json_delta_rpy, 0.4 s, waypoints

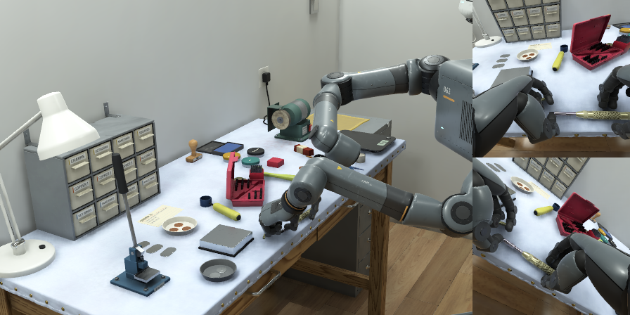R 554 -35 16, 3 3 -100, 67 -74 0, 26, tips 17 24 124, 25 67 125, 6 66 125, -13 40 67. L 641 41 14, -30 -37 -88, -89 44 11, 8, tips 17 -29 107, 25 -64 109, 6 -44 75, -13 -40 67. Camera 1025 1454 760, -18 -92 -35, -98 20 -4

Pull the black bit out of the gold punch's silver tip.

{"right": {"position": {"x": 0.0, "y": -0.6, "z": -4.5}, "rotation": {"roll": 0.1, "pitch": 0.3, "yaw": 0.0}, "grip": 0.10, "thumb": {"thumb_x": -0.1, "thumb_y": 9.7, "thumb_z": -0.6}, "index": {"index_x": -1.1, "index_y": -8.3, "index_z": 0.3}, "middle": {"middle_x": 0.0, "middle_y": -7.9, "middle_z": 0.1}, "ring": {"ring_x": 0.0, "ring_y": 0.2, "ring_z": -0.5}}, "left": {"position": {"x": 0.5, "y": -0.2, "z": 0.0}, "rotation": {"roll": 0.0, "pitch": 0.1, "yaw": 0.0}, "thumb": {"thumb_x": -0.1, "thumb_y": 0.1, "thumb_z": 0.0}, "index": {"index_x": -0.1, "index_y": 0.1, "index_z": 0.2}, "middle": {"middle_x": 0.0, "middle_y": 0.0, "middle_z": -0.6}, "ring": {"ring_x": 0.0, "ring_y": -0.1, "ring_z": -0.4}}}
